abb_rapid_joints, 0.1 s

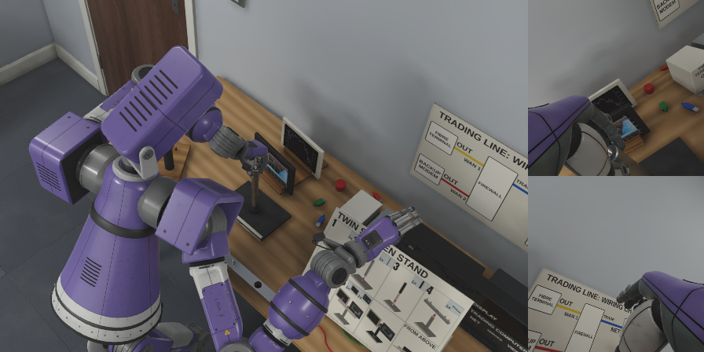R joints -23 37 69 130 41 -28 35, 353 -554 1147, 79 -22 -57, 46 -40 79, 96, tips 15 -12 123, 21 106 124, 4 106 125, -12 107 122. L joints 110 10 -96 113 48 -87 93, 430 -105 982, 0 0 -100, -98 22 0, 14, tips 17 -33 124, 23 -61 124, 6 -63 124, -10 -41 63. Torso joints 457. Base. Camera -533 -695 2320, 55 32 -77, 54 -84 3
T_ROB_R: MoveAbsJ [-23.0,36.8,68.8,129.7,41.2,-28.3,35.1], vmax, fine, tool0;
T_ROB_R: g_MoveTo 96.0;
T_ROB_R: Set_thumb [15.0,-12.1,123.0];
T_ROB_R: Set_index [21.1,105.7,124.2];
T_ROB_R: Set_middle [4.0,106.4,125.3];
T_ROB_R: Set_ring [-12.5,106.8,121.6];
T_ROB_L: MoveAbsJ [109.8,10.1,-95.7,112.8,47.6,-86.7,93.3], vmax, fine, tool0;
T_ROB_L: g_MoveTo 14.4;
T_ROB_L: Set_thumb [16.8,-32.6,123.9];
T_ROB_L: Set_index [23.0,-61.3,124.0];
T_ROB_L: Set_middle [6.3,-62.9,124.3];
T_ROB_L: Set_ring [-9.7,-40.5,63.0];
Set_torso [456.7];
Set_base [0.0,0.0,0.0];

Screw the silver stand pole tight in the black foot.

T_ROB_R: MoveAbsJ [-23.0,36.8,68.7,129.6,41.1,-28.4,35.1], vmax, fine, tool0;
T_ROB_R: Set_thumb [14.9,-12.0,123.1];
T_ROB_R: Set_index [21.1,105.6,124.2];
T_ROB_R: Set_middle [3.9,106.3,125.3];
T_ROB_R: Set_ring [-12.6,106.7,121.6];
T_ROB_L: MoveAbsJ [110.4,18.4,-95.9,113.5,52.7,-65.3,63.0], vmax, fine, tool0;
T_ROB_L: g_MoveTo 0.0;
T_ROB_L: Set_thumb [16.0,-47.8,119.1];
T_ROB_L: Set_index [22.6,-58.2,122.9];
T_ROB_L: Set_middle [6.3,-55.8,121.6];
T_ROB_L: Set_ring [-9.7,-40.5,61.2];
Set_base [0.1,0.0,0.0];
